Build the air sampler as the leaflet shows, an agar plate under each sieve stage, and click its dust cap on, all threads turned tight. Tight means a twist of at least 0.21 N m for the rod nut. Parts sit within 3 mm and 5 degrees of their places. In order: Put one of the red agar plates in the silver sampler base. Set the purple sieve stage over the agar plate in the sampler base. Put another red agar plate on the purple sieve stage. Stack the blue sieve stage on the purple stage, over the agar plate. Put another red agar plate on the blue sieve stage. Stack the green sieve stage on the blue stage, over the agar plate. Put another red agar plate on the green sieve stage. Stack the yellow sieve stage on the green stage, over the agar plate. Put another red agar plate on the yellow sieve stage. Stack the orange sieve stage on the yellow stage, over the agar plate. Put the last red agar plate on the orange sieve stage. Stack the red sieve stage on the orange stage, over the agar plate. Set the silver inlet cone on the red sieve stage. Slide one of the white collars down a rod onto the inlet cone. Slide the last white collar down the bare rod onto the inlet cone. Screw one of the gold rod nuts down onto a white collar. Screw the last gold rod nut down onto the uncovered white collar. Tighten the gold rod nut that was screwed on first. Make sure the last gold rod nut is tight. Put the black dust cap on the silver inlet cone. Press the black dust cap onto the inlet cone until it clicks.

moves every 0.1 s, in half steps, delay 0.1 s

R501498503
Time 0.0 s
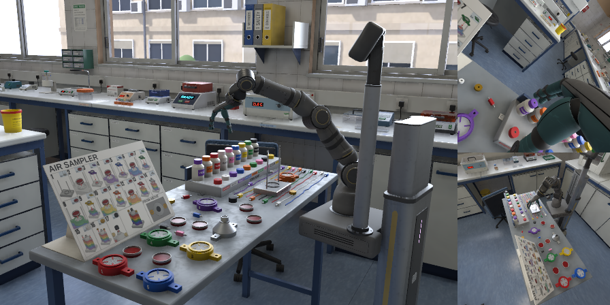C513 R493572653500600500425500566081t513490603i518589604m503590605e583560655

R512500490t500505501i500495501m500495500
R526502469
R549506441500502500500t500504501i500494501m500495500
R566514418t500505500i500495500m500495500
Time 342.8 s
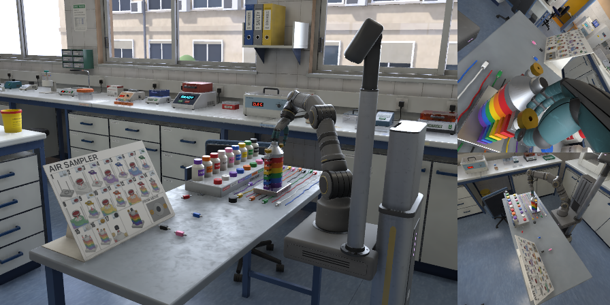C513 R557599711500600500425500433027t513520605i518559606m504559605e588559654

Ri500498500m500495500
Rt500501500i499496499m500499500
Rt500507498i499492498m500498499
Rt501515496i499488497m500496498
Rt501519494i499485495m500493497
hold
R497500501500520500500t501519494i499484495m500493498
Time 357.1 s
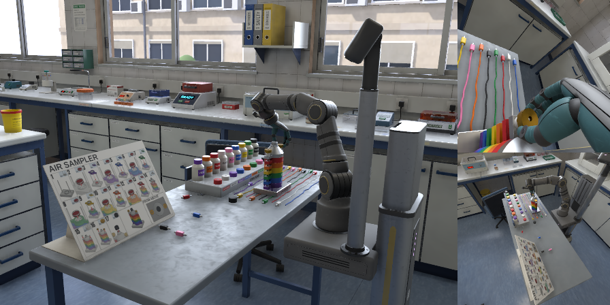C513 R556599711498600501598501521021t512522605i518556606m503556605e584554644

hold
Rt505517495i499487496m501495498
Rt504514496i499489497m501496499
Rt502508498i499494498m500498499
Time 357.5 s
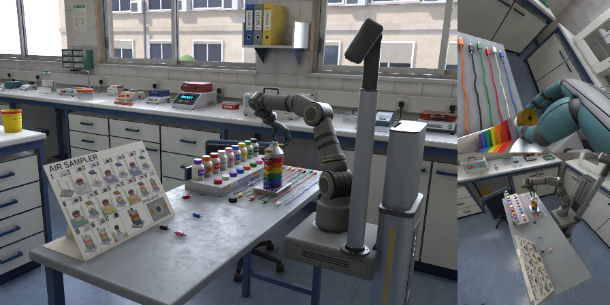C513 R556599711499600500600501509022t513522605i518556606m503556605e582556647

R501498503t499501500i500499500m499500500
R499496502500480500500t499500500i500501500m499501500
R499494502500436500500t499499500i500501500m500502500
R498492499500394500500t500499500i500502500m500502500
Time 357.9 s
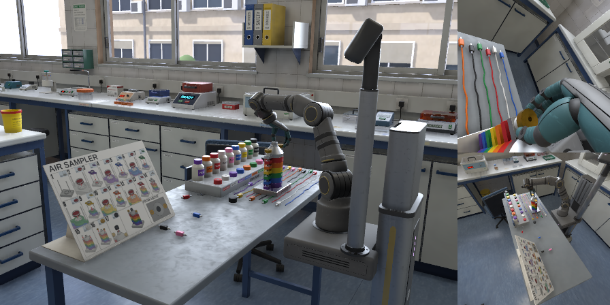C513 R556599711499600500599501512024t512520605i518557606m503556605e583556647

R498494499500372500500t500498500i500502500m500502500
R498496499500366500500t500494500i500506500m501506500
R498500499500366500500t500495500
R500500500500368500500t500497500i500503500
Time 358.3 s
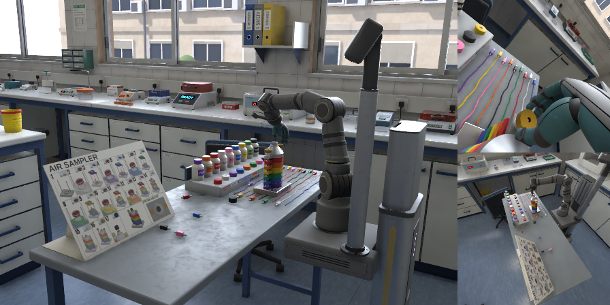C513 R556598711499600499559501581033t512516605i518562606m503562606e592548624

R500498500502370501500m500501500
R500496500502372501500
R499496502501374503500
R499498502501376503500
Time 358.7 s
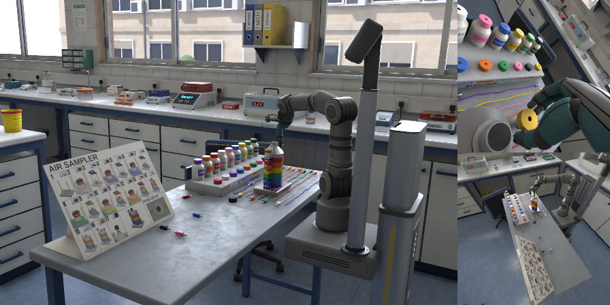C513 R556598710501600499491502600037t512515605i518564606m503564606e596548615

R501500504501374503500
R499500502502370501500
R499498502502366501500
R497498501500364500500
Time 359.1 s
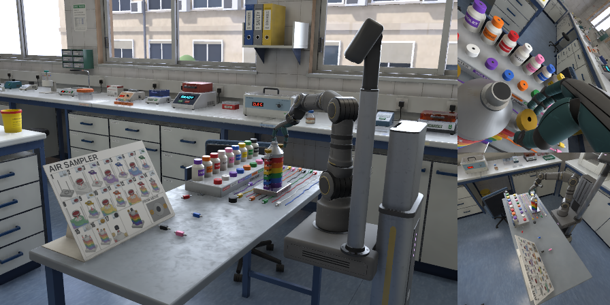C513 R557598710501600499417501556037t512515605i518564606m503564606e596548625

R499498502499362502500
R501502503499364502500
R501506503499364502500e473550620
R501508503498376499500
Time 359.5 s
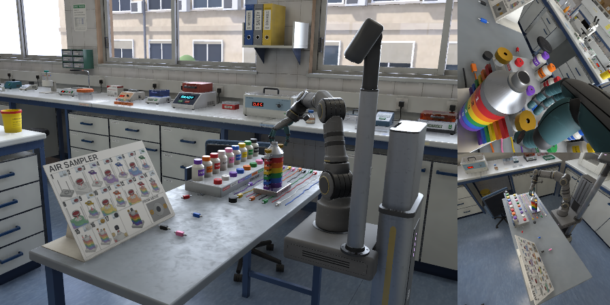C513 R557598711501600501403501475037t512515605i518564606m503564606e590554645

R502508501498416499500
R502504501
hold
hold
